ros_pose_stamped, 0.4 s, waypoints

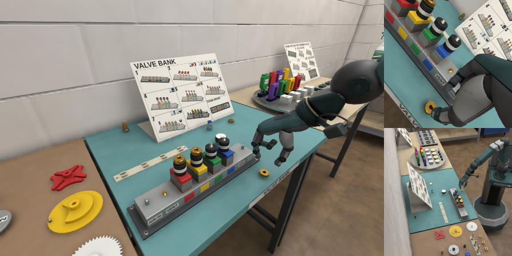R 394 -382 68, 0 0 -100, 63 -77 0, 20, tips 15 22 124, 16 71 126, 6 44 74. Base. Camera 659 -55 360, -17 -86 -47, -98 21 -2
pose: {position: {x: 0.3936, y: -0.3819, z: 0.0679}, orientation: {x: -0.942, y: -0.337, z: 0.000, w: 0.001}}
gripper: {position: 0.0203}
thumb: {thumb_x: 0.0152, thumb_y: 0.0222, thumb_z: 0.1244}
index: {index_x: 0.0155, index_y: 0.0712, index_z: 0.1257}
middle: {middle_x: 0.0060, middle_y: 0.0437, middle_z: 0.0743}
base: {forward: 0.0000, left: 0.0000, turn_left: 0.000}

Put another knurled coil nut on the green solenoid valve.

pose: {position: {x: 0.3821, y: -0.3868, z: 0.0416}, orientation: {x: -0.944, y: -0.331, z: 0.000, w: 0.001}}
gripper: {position: 0.0204}
thumb: {thumb_x: 0.0155, thumb_y: 0.0219, thumb_z: 0.1244}
index: {index_x: 0.0154, index_y: 0.0713, index_z: 0.1257}
middle: {middle_x: 0.0059, middle_y: 0.0437, middle_z: 0.0744}
